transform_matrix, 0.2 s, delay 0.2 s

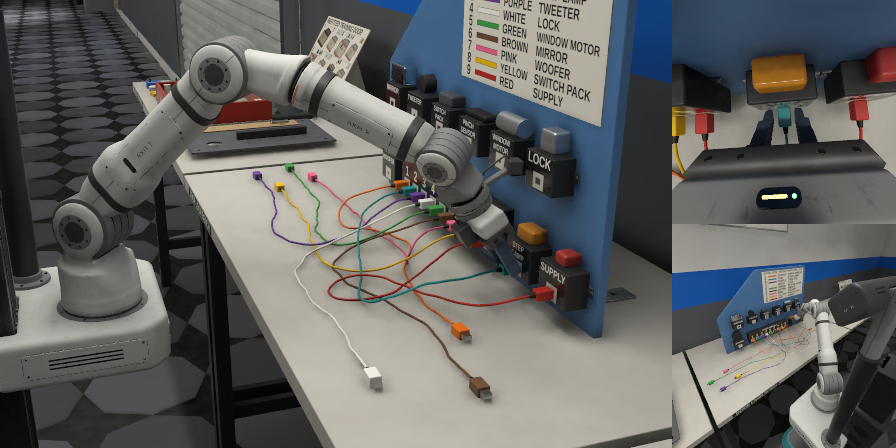R 689 -380 65, 53 -1 -85, -1 -100 1, 30. Base. Camera 36 -1516 604, 29 90 -34, 95 -31 -1
matrix: 0.850 -0.007 0.526 0.689 0.000 -1.000 -0.013 -0.380 0.526 0.011 -0.850 0.065; gripper: 0.030
base: 0.000 0.000 0.000

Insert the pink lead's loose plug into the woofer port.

matrix: 0.849 0.095 0.519 0.670 0.084 -0.995 0.044 -0.334 0.521 0.006 -0.853 0.095
